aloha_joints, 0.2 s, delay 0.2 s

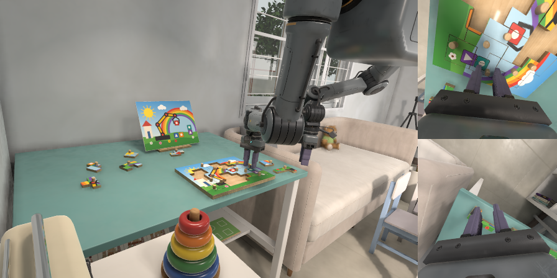R joints 47 35 -91 108 -73 -41 103, 290 -136 72, 0 0 -100, -81 59 0, 28. L joints 4 -1 -25 84 -19 -88 -22, 407 56 32, 0 0 -100, 91 42 0, 28. Torso joints 518. Base. Camera -358 683 408, 85 -46 -27, -45 -89 8
[0.074, -0.020, -0.428, 1.458, -0.326, -1.530, -0.383, 0.29, 0.829, 0.618, -1.591, 1.886, -1.280, -0.707, 1.799, 0.29, 0.518, 0.000, 0.000, 0.000]

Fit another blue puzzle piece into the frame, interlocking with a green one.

[0.064, -0.030, -0.412, 1.505, -0.335, -1.574, -0.389, 0.29, 0.829, 0.618, -1.591, 1.886, -1.280, -0.707, 1.799, 0.29, 0.518, 0.000, 0.000, 0.000]
